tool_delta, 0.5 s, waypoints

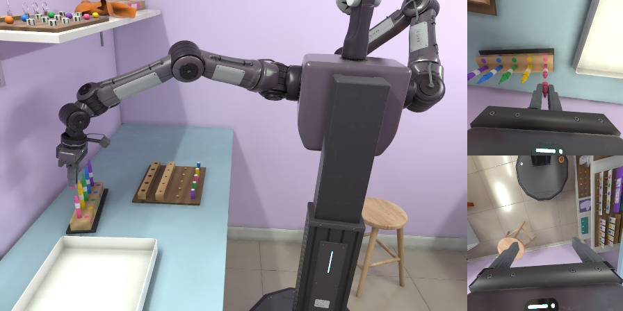R 419 487 1416, 0 100 0, -99 0 14, 110. L -464 553 970, -15 99 0, 4 0 -100, 11. Base. Camera 730, 2 42 91, 100 -5 0

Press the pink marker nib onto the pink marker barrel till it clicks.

R500499500 L502500504500500499489 B500500500
